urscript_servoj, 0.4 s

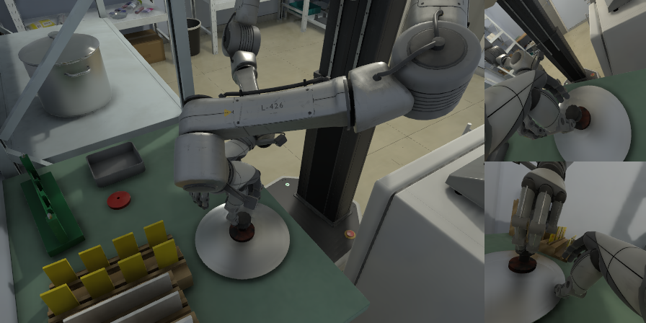R joints 18 0 -65 65 -60 -47 115, 558 160 886, 48 34 -81, 87 -7 48, 60, tips 12 13 134, 25 90 136, 6 89 135, -11 90 131. L joints 51 42 -64 79 100 -92 -116, 552 247 930, 1 -1 -100, 92 38 1, 47, tips 13 -19 134, 26 -82 136, 7 -83 135, -11 -43 71. Torso joints 931. Base. Camera 841 613 1476, -46 -59 -66, -78 62 0
servoj([0.3202, -0.0068, -1.1274, 1.1388, -1.0540, -0.8253, 2.0043]) # right
rq_move(106) # right
set_thumb([0.012, 0.013, 0.134]) # right
set_index([0.025, 0.090, 0.136]) # right
set_middle([0.006, 0.089, 0.135]) # right
set_ring([-0.011, 0.090, 0.131]) # right
servoj([0.8844, 0.7404, -1.1225, 1.3827, 1.7477, -1.6016, -2.0322]) # left
rq_move(140) # left
set_thumb([0.013, -0.019, 0.134]) # left
set_index([0.026, -0.082, 0.136]) # left
set_middle([0.007, -0.083, 0.135]) # left
set_ring([-0.011, -0.043, 0.071]) # left
set_torso([0.931])
set_base([0.000, 0.000, 0.0000])

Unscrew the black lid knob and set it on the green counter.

servoj([0.3229, -0.0086, -1.1318, 1.1221, -1.0686, -0.8243, 2.0218]) # right
rq_move(89) # right
set_thumb([0.011, 0.006, 0.134]) # right
servoj([0.9581, 0.6453, -1.2952, 1.3600, 1.5851, -1.7503, -2.4649]) # left
set_thumb([0.013, -0.020, 0.134]) # left
set_base([0.000, 0.000, -0.0003])
